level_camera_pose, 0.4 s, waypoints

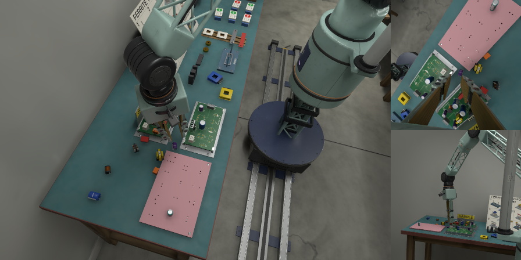R -16 701 446, 16 98 12, -94 18 -27, 34. Base. Camera 772, 6 84 55, 100 -7 0
R496675361516598512406518473034 B500500500

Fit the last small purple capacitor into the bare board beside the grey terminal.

R494679359512597521402514490034
